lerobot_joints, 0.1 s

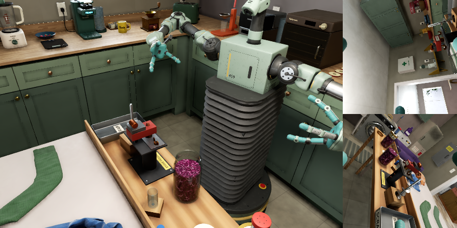R joints 52 112 -61 130 6 45 136, 348 -293 284, 52 85 -7, 83 -48 27, 142, tips 0 -82 147, 71 41 147, -71 41 147. L joints 9 85 -9 85 -23 95 69, 415 410 287, 27 -95 18, -12 -21 -97, 142, tips 0 82 147, 71 -41 147, -71 -41 147. Torso joints 278. Base. Camera 1170 582 725, -60 -59 -54, -71 71 1
{"right_j1.pos": 51.7, "right_j2.pos": 112.1, "right_j3.pos": -60.5, "right_j4.pos": 130.3, "right_j5.pos": 5.6, "right_j6.pos": 44.6, "right_j7.pos": 135.5, "right_grip.pos": 100, "right_thumb_x.pos": 0.0, "right_thumb_y.pos": -81.8, "right_thumb_z.pos": 146.7, "right_index_x.pos": 70.7, "right_index_y.pos": 40.8, "right_index_z.pos": 146.7, "right_middle_x.pos": -70.7, "right_middle_y.pos": 40.8, "right_middle_z.pos": 146.7, "left_j1.pos": 9.1, "left_j2.pos": 85.2, "left_j3.pos": -9.3, "left_j4.pos": 84.6, "left_j5.pos": -22.7, "left_j6.pos": 94.6, "left_j7.pos": 68.9, "left_grip.pos": 100, "left_thumb_x.pos": 0.0, "left_thumb_y.pos": 82.0, "left_thumb_z.pos": 146.6, "left_index_x.pos": 71.1, "left_index_y.pos": -41.0, "left_index_z.pos": 146.5, "left_middle_x.pos": -71.1, "left_middle_y.pos": -41.0, "left_middle_z.pos": 146.5, "t1.pos": 277.5, "forward.pos": 0.0, "left.pos": 0.0, "turn_left.pos": 0.0}

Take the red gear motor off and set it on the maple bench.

{"right_j1.pos": 51.8, "right_j2.pos": 112.0, "right_j3.pos": -60.7, "right_j4.pos": 130.3, "right_j5.pos": 5.6, "right_j6.pos": 44.6, "right_j7.pos": 135.5, "right_grip.pos": 100, "right_thumb_x.pos": 0.0, "right_thumb_y.pos": -81.8, "right_thumb_z.pos": 146.7, "right_index_x.pos": 70.7, "right_index_y.pos": 40.8, "right_index_z.pos": 146.7, "right_middle_x.pos": -70.7, "right_middle_y.pos": 40.8, "right_middle_z.pos": 146.8, "left_j1.pos": 20.6, "left_j2.pos": 78.0, "left_j3.pos": -13.9, "left_j4.pos": 83.3, "left_j5.pos": -30.3, "left_j6.pos": 97.9, "left_j7.pos": 59.2, "left_grip.pos": 100, "left_thumb_x.pos": 0.0, "left_thumb_y.pos": 82.0, "left_thumb_z.pos": 146.6, "left_index_x.pos": 71.1, "left_index_y.pos": -41.0, "left_index_z.pos": 146.5, "left_middle_x.pos": -71.1, "left_middle_y.pos": -41.0, "left_middle_z.pos": 146.5, "t1.pos": 277.9, "forward.pos": 0.0, "left.pos": 0.0, "turn_left.pos": 0.0}
